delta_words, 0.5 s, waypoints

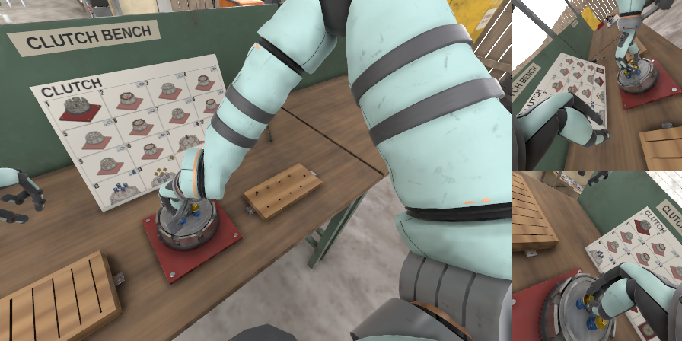R -153 426 281, -1 100 -1, -82 0 58, 5, tips 9 29 103, 20 45 105, 6 49 106. L -364 329 210, 1 100 0, -39 1 -92, 5, tips 13 -27 105, 13 -52 106, 6 -37 62. Base. Head -29 41. Camera 551, 3 71 70, 100 -5 0

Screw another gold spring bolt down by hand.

R right 2 down 1 near 1 cw 57 tipright 1 close 5t505514495i497491497m500489495 L right 0 open 1t500500500i500500500m500500500 B500500500
